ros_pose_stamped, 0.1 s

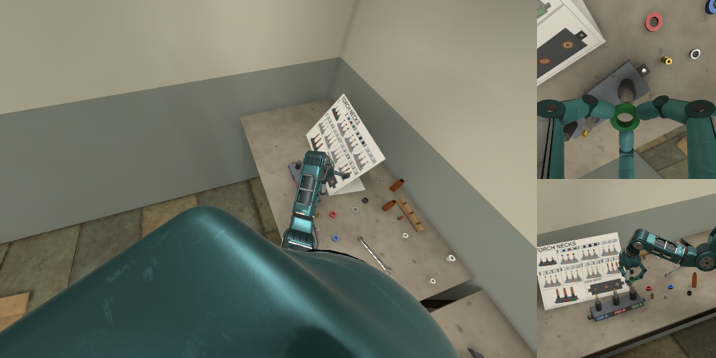R 493 231 128, 1 0 -100, -100 -1 -1, 28, tips 0 -24 136, 19 11 136, -19 11 136. Base. Camera 74 52 834, 34 40 -85, 76 -65 0
pose: {position: {x: 0.4928, y: 0.2309, z: 0.1283}, orientation: {x: -0.709, y: 0.705, z: -0.004, w: 0.001}}
gripper: {position: 0.0282}
thumb: {thumb_x: 0.0000, thumb_y: -0.0238, thumb_z: 0.1361}
index: {index_x: 0.0185, index_y: 0.0107, index_z: 0.1357}
middle: {middle_x: -0.0190, middle_y: 0.0110, middle_z: 0.1356}
base: {forward: 0.0000, left: 0.0000, turn_left: 0.000}

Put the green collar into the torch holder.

pose: {position: {x: 0.4908, y: 0.2317, z: 0.1142}, orientation: {x: -0.709, y: 0.705, z: -0.003, w: 0.010}}
gripper: {position: 0.0134}
thumb: {thumb_x: 0.0000, thumb_y: -0.0203, thumb_z: 0.1341}
index: {index_x: 0.0155, index_y: 0.0077, index_z: 0.1347}
middle: {middle_x: -0.0160, middle_y: 0.0080, middle_z: 0.1346}
base: {forward: -0.0001, left: 0.0000, turn_left: 0.000}
